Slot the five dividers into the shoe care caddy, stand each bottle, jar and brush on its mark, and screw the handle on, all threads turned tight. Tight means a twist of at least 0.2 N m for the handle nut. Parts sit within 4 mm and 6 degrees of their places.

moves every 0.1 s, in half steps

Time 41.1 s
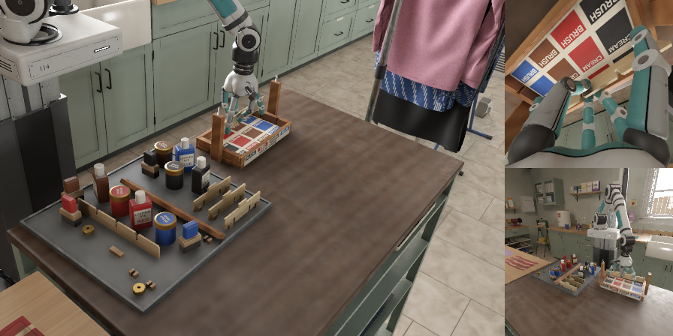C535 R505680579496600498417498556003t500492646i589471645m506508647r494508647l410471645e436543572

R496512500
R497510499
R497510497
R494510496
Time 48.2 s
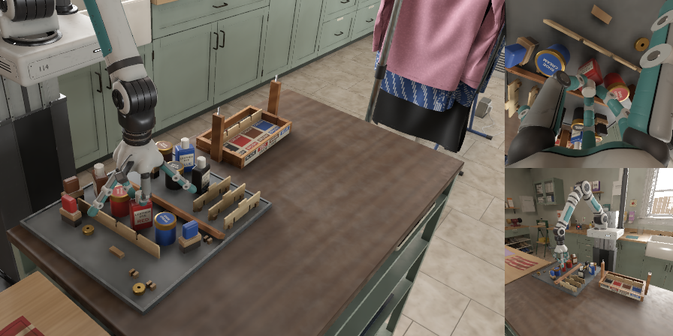C535 R453674469500600500453500588019t500483647i613463629m511514647r490514647l389464631e408533518

Rt500501499m499499499r501499499
Rt500506497i499500501m497496497r503495497l500500499
Rt500512494i495501504m495493495r505492495l503501502
Rt500514492i493502506m493491494r507490493l505502505
Ri494502505l505502504
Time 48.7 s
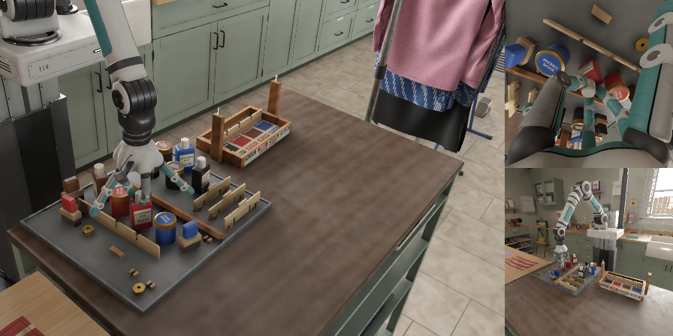C535 R453674469500600500453500588017t500484646i609464633m510514646r490514647l394466636e408534518

R498498501t500513493i494502505l504501503
Ri494502505m494490494l504501503
Ri494502504l505501503
Ri494502504l503501502
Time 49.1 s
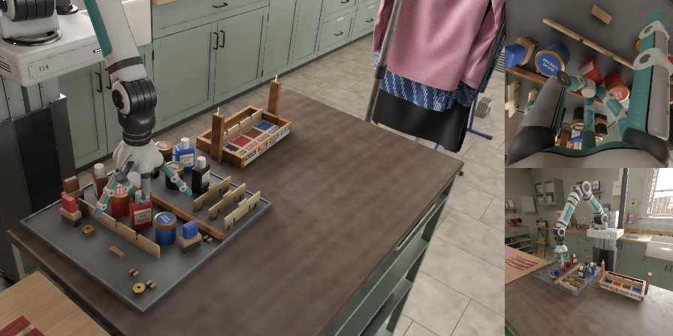C535 R453674469500600500453500588017t500484646i602467639m510513646r491514646l399467639e408534518

R498494501
R498480501i495502503l503501502
R504462505
R523440519
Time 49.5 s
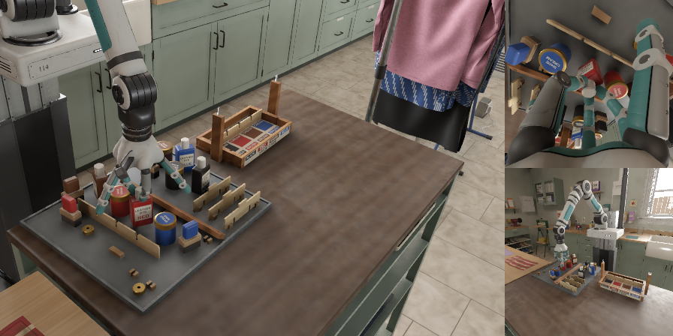C535 R453670469500600500453500588017t500484646i596469642m510513646r491514646l403468641e407531520

R544426534i496501502
R570428549
R588442562
R597460569i497501501
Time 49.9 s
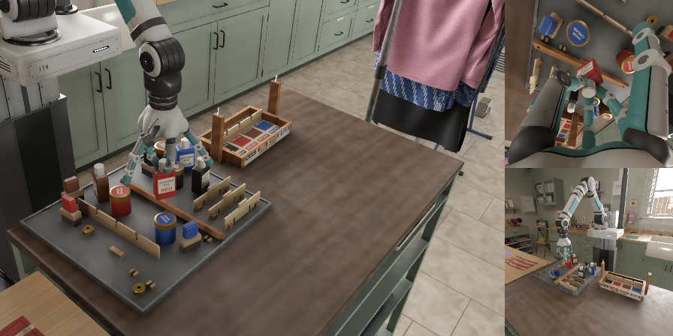C535 R467656480500600499453501588017t500484646i592470644m510513646r491514646l404469642e408527529

R600472572
R601484573
R601492573
R600498572
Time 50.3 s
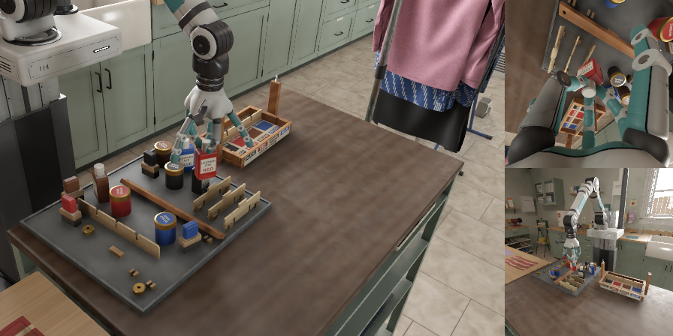C535 R490652496500600500453500588017t500484646i590471645m510513646r491514646l404469642e417530536

R600506572
R600514572
R600522570
R595534569
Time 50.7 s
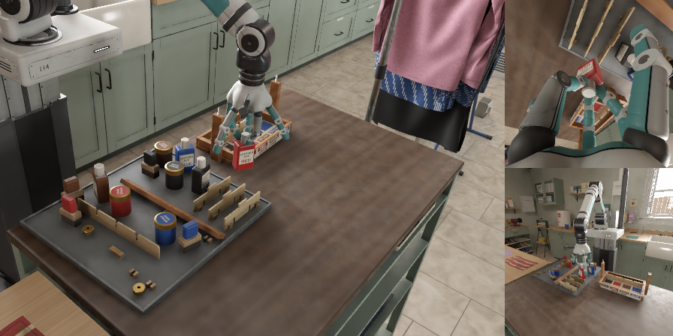C535 R513656512499600500453500588017t500484646i590471645m510513646r491514646l404469642e430540541

R588546563
R568554550
R546554533
R521544515
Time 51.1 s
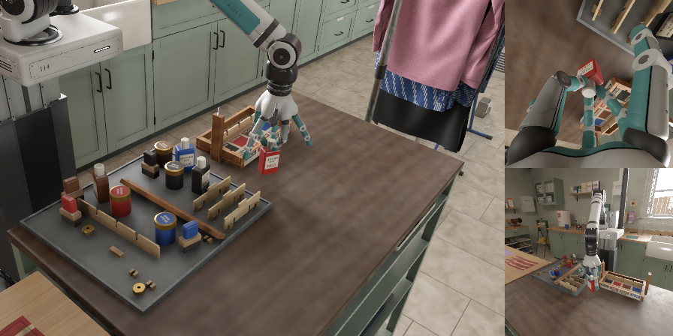C535 R529667524499600500453500588017t500484646i590471645m510513646r491513646l404469642e442555545

R506530504
R498518501
R497510499
R497502499
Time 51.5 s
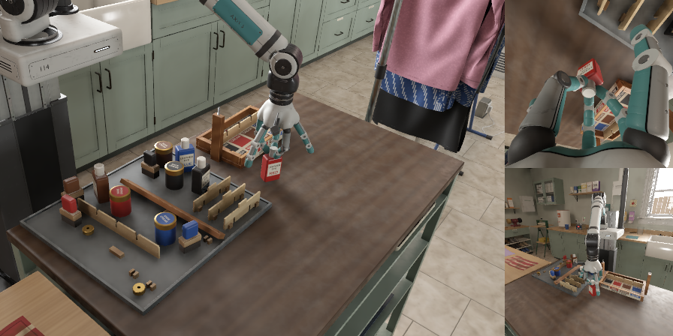C535 R530673524500600500453500588017t500484646i590471645m510513646r491513646l404469642e444558545

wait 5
R496496500
hold
hold
R497498499
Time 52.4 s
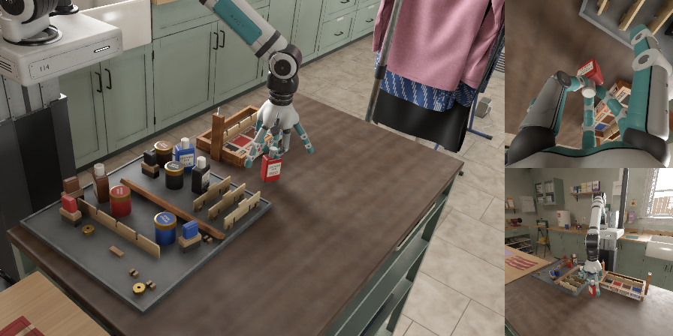C535 R530673524500600500453500588017t500484646i590471645m510513646r491513646l404469642e444558545

R497504497500498500500
R497510497
R497510499
R496508500
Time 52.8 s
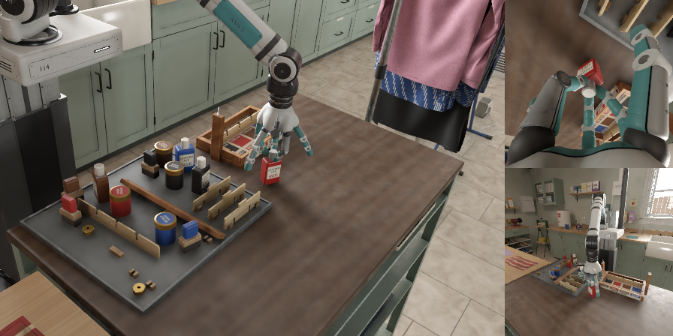C535 R530675524500600500452500588017t500484646i590471645m510513646r491513646l404469642e444559545

R496506500
R497506499t500510495i499500500m495493496r504492496
R497500499t500503499i499500500m498498499r502497499
Rt500499500i501500500m501500500r500501500
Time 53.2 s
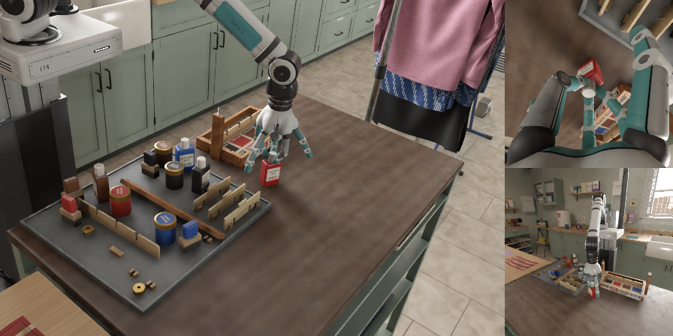C535 R529676524500600500452500588018t500484647i589471645m510514646r490514647l404469642e445560544

Ri501500500m501500500
Rt500499499m501501499r500501499
Rr499501499
Rt500497500m502503500r498502500
Rt500496500r498503500
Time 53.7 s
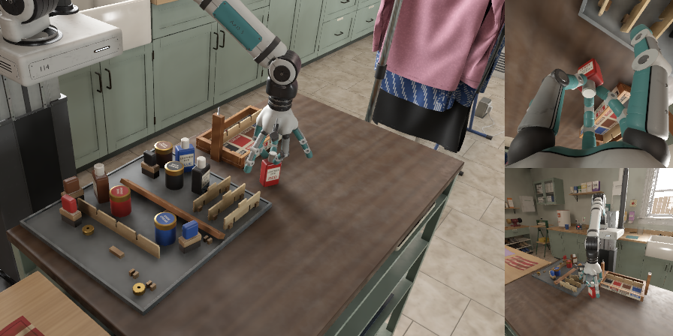C535 R529676524500600500452500588024t500480646i590471645m512516646r489516646l404469642e445560544

Rt500497500i503499499l498499499
R498494501i512496493r499501500l491497494
R498482501t500499500i513496492
R497466499t500501500i519494486m499499500r500499500l487496489
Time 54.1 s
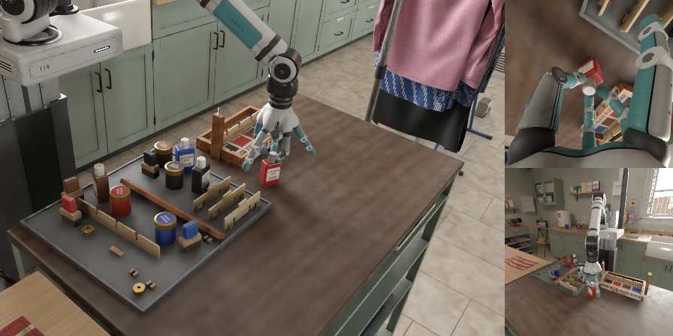C535 R530674524500600500452500588028t500478646i601467638m513517647r488518646l396466637e444559545

R495450498t500504500m497496500r502496500
R491442495500502500500
R476446484500508500500t500504500m497496500r503496500
R454458467501516502500t500501499m499499499r501499499
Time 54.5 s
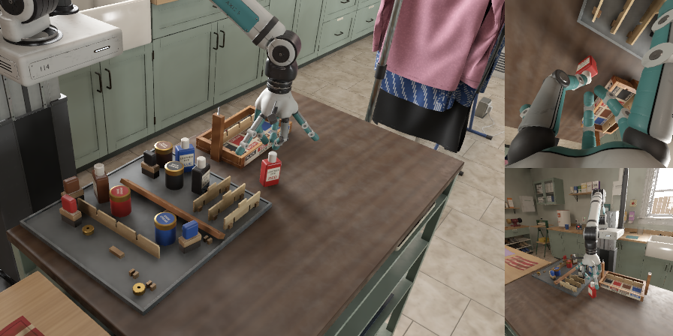C535 R526663521500600500456500590018t500483646i613463629m510513647r490514646l390464632e440552545

R428470445503524501500t500505498i498501502m497496498r503496498l498499498
R412482432500532500500t500502500i500500499m499499500r501499500l497499497
R403490425500536500500t500502499i499500501m498498499r501498499
R400496424500536500500t500506497i495502504m496495497r504495497l501500500
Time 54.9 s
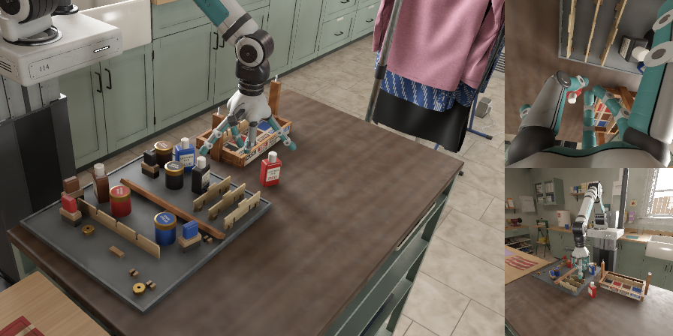C535 R508660506500600501479500598013t500486645i612463630m508511645r491512645l390464632e430541539

R400502424500536500500t500498501i501500499m500501501r499501501l497499497
R400506424500536500500t500502500i499500500m499498500r501499500l498499498
R400510424499536503500t500505497i496501503m497496497r503496497l499500499
R400512424499536503500t500498501i502499498m501502501r499501501l496499496
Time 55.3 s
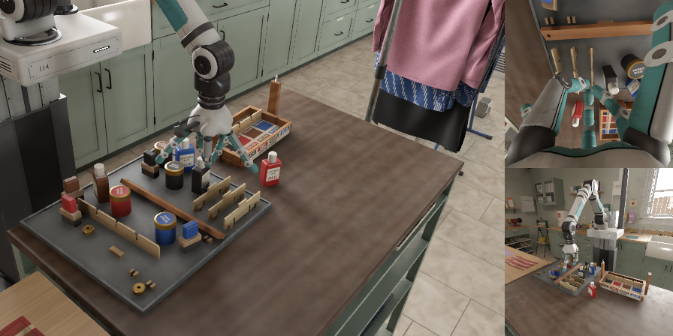C535 R487662489500600500507500600005t500490643i608465632m507508644r493509644l393465634e420534531

R402516423500536500500t500496503i503499498l496499496
R401520426500536500500l493498494
R401522426498534501500i502500499m501502501
R403526425498534501500l496499496
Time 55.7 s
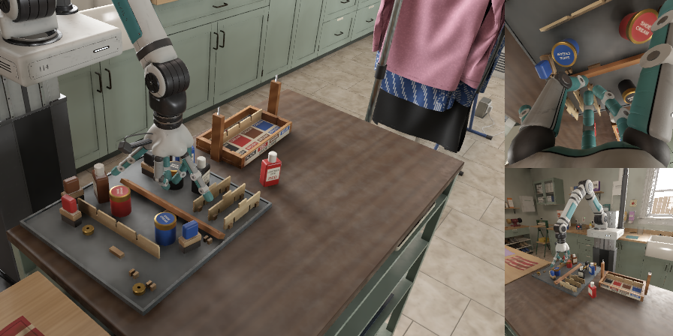C535 R465667473501600500533500594014t500485647i613463629m508512646r491512646l389464631e412533523

R406532428501534502500
R412538432501532502500l498499498
R429542447498526501500l498499498
R449544465498518501500i501499499l496499496
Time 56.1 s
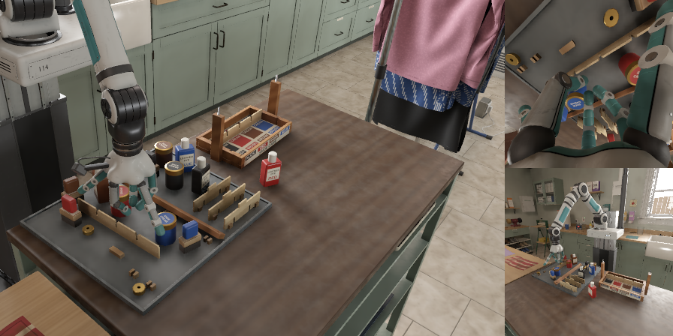C535 R449676459500600501553499585014t500485647i612464630m509512647r491512646l389464631e407536513

R474538483498508501500l498499498
R491530493
R498520501
R499510503l499500499
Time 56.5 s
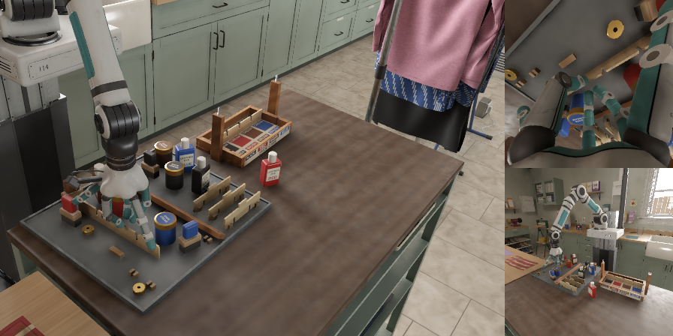C535 R447682457500600500555500584014t500485647i613463629m509512647r491512646l387463629e407540509

R499504503
Ri499501501
Ri499501501
hold
hold
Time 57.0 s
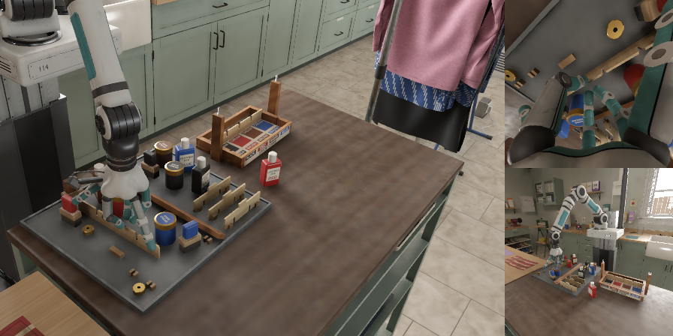C535 R447682457500600500555500584014t500485647i614463628m509512647r491512646l389464631e408541509

R501508502499502498500i498501502
R501516502499504498500
R499526503i496502504
R499532503t500502500m499499500r501500501
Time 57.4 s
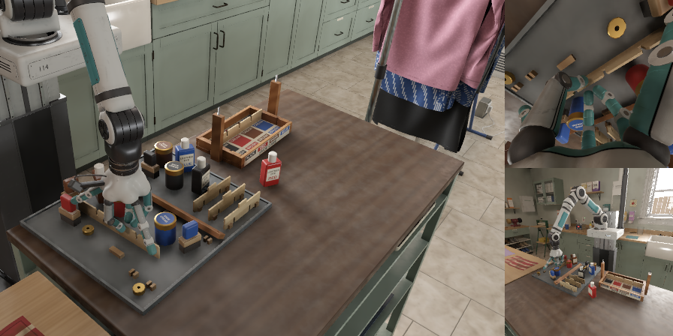C535 R447685457497600501556501583014t500485647i621461620m509512647r491512646l389464631e409543508

R497528503t500506500i492503508m497496500r503497501
Ri491503510
R497516503t500506500m497496500r504495500
Rt500506500i491503510m497495500r504494500
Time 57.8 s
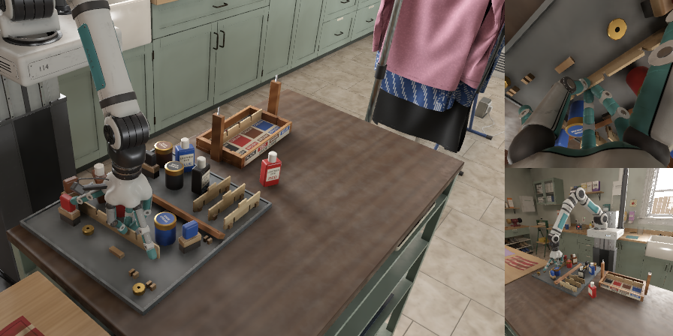C535 R447687457494600501556502583005t500491647i622460619m507509647r493509648l389464631e411545507

Rt500501499m496494501r505493501
Rt500503498m497497498r503496497
R497508503t500507495m495495494r505494493l501500501
R497494503t500511493m494494492r506493491l504501504
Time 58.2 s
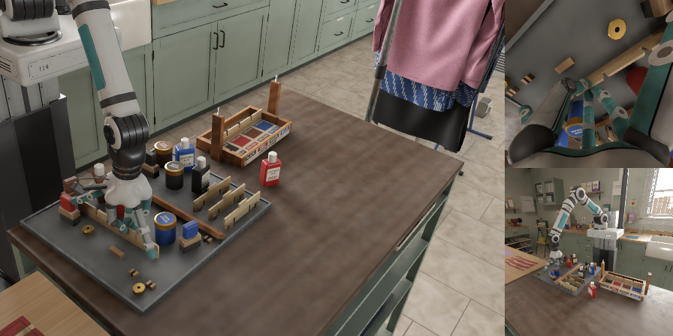C535 R447687457494600501556502583003t500492647i622460619m506508648r494508648l389464631e411545507

R497472503t500510494l507502506
R500436506497500486500t500508495r506492494l507502506
R508402514498496490500l507502505
R521388535498488496500i494502505
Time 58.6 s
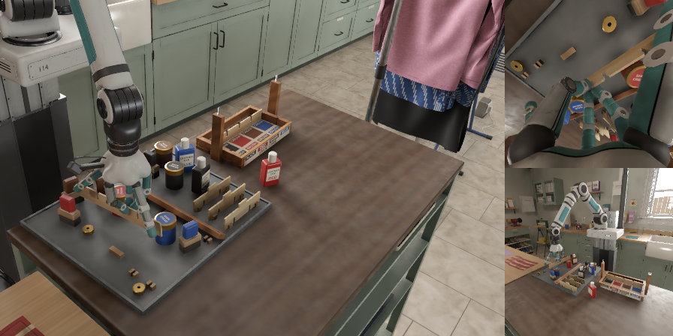C535 R448671460500600500554500584003t500493646i613463629m506508647r494508647l398467638e406536513

R533392556499480498500i494502505l503501502
R547406574500472500500i494502505l505502503
R554422586500468500500i494502505l506502504
R560436594501466502500i494502505
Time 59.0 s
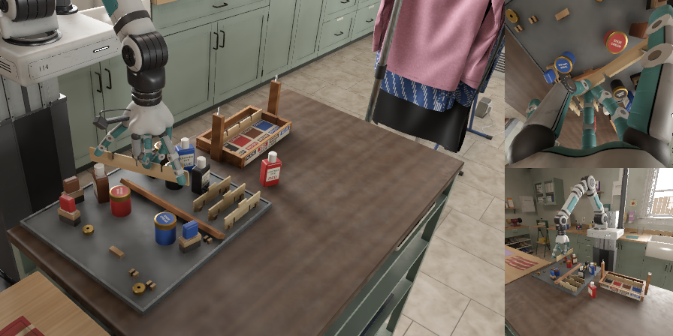C535 R459652477500600499535501594003t500493646i605466635m506508647r494508647l404468642e402524528

R562444600501464502500i494502504r506492495l504501502
R566454603500462500500i494502504l502501501
R564460606502460499500i494502504
R564468606503460501500i493502504l502501501
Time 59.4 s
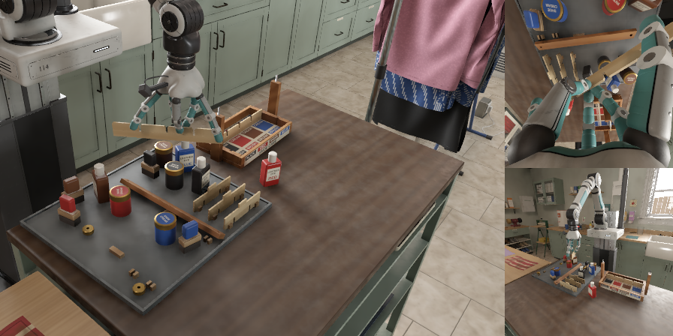C535 R473642500500600499506501600003t500493646i598468640m506508647r494508647l406470643e402519541

R566472605501460502500i493502504
R569476606501460502500i493502504
R570480608502460499500
R568486608502460499500i496501502l502501501
